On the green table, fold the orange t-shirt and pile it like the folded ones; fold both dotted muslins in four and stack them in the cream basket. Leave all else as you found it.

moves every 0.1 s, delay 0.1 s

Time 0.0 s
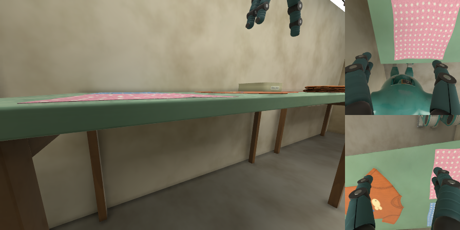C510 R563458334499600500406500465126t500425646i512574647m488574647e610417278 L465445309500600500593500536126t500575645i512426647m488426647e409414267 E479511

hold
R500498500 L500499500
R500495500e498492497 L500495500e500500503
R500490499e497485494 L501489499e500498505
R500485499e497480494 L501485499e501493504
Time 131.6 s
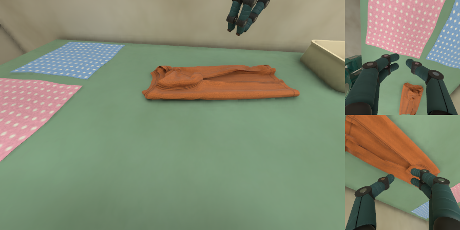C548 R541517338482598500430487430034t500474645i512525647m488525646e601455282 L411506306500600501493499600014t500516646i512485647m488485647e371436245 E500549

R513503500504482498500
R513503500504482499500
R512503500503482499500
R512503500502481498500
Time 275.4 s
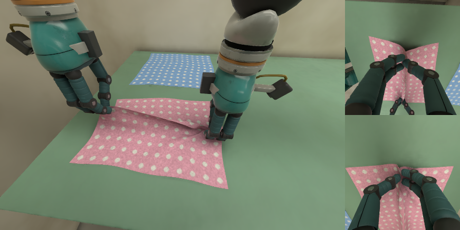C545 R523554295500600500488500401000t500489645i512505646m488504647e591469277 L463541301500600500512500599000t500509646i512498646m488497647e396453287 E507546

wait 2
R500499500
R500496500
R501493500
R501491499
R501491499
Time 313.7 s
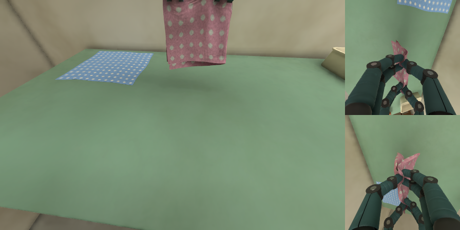C545 R524498332497595530487529405000t500492645i512506646m488504647e591443276 L501498334511595528511471595000t500506645i512494645m488495647e424441296 E507546

hold
R501500504502500499500 L501500504502500500500
R502501509504500499500 L501500509504500500500
R503501515507500499500 L502501515506499499500
R504501519508500499500 L504501520508499499500
R504501521509501499500 L504501522509500499500
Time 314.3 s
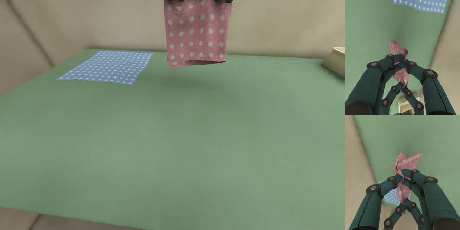C545 R525498335498594535488535407000t500492645i512506646m488504647e591443276 L502498338511594533510466593000t500505645i512494645m488495647e424441296 E507546

R504501522509501499500e499500501 L504501522510500499500
R504501522509500499500e499500501 L503502522510499499500
R504501522510500499500 L503502522509499498500
R504501522510500499500 L504500522509500498500
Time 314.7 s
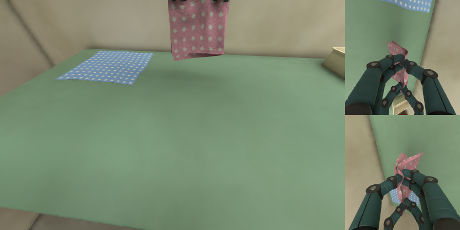C545 R526499345499588547488547412000t500492645i512506646m488504647e590444277 L504499348512588546509453588000t500505645i512494645m488495647e426442297 E507546

R504501522509500499500 L504501522510500499500
R504501522509500499500 L504502522510500499500
R504502522510501499500 L504502522509500499500e505503501
R504502522510500499500 L504501522509500498500e506503501
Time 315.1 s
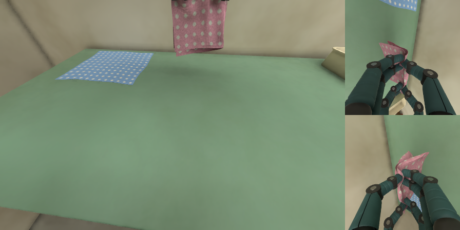C545 R528499357501580560488560421000t500492645i512506646m488504647e589447278 L505499359514580559508440579000t500505645i512494645m488495647e429445298 E507546

R504501522509500499500 L504500522510499498500
R504501522509500499500 L503502522510499499500
R504502521509500499500 L503502521509500499500
R503501517508500499500 L503501517507500499500
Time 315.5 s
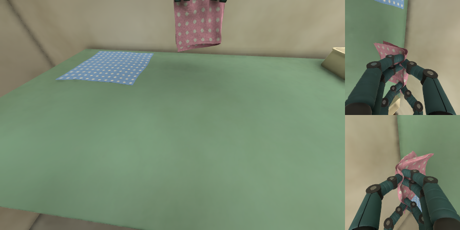C545 R530500367502571571489571430000t500492645i512506646m488504647e587450279 L507500369515570570506429570000t500505644i512494645m488495647e432448298 E507546

R502500511505500500500 L501500511505500499500
R501500505 L501500505
R500500501501501500500
hold
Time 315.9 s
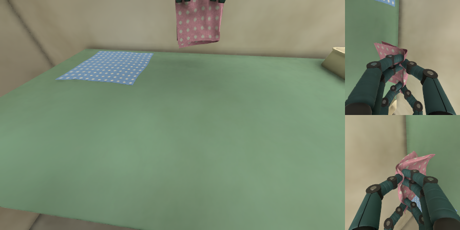C545 R531500371503566575489575435000t500492645i512506646m488504647e586451279 L508500373516566574506425566000t500505644i512494645m488495647e433449299 E507546

R500501500
hold
hold
hold
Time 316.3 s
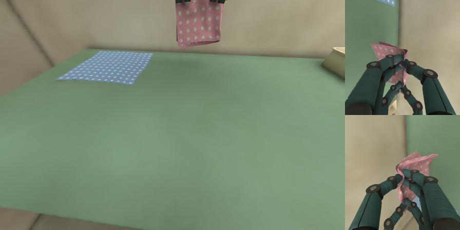C545 R531500371503566575489575435000t500492645i512506646m488504647e586451279 L508500373516566574506425566000t500505644i512494645m488495647e433449299 E507546

hold
hold
hold
hold
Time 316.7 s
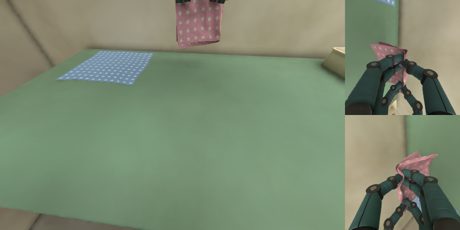C545 R531500371503566575489575435000t500492645i512506646m488504647e586451279 L508500373516566574506425566000t500505644i512494645m488495647e433449299 E507546

hold
hold
hold
B500499500
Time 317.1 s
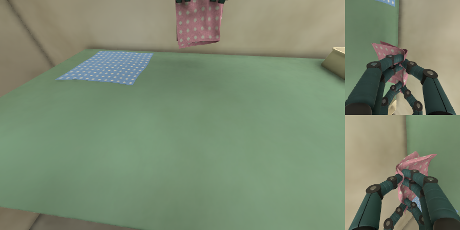C545 R531500371503566575489575435000t500492645i512506646m488504647e586451279 L508500373516566574506425566000t500505644i512494645m488495647e433449299 E507546

B500497500
B500495500
B501494500
B501492500
